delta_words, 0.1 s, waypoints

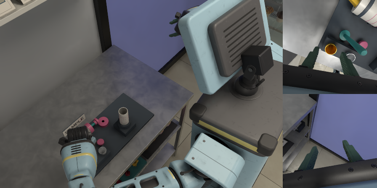R 168 1009 1214, -60 68 42, 5 -50 86, 66. L -236 1076 451, 0 100 1, 44 -1 90, 56. Base. Camera 1182, -1 80 59, 100 1 0

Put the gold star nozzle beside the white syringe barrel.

R right 18 down 11 away 9 tipaway 16 ccw 15 tipleft 3 L down 7 away 1 tipaway 0 B500501500
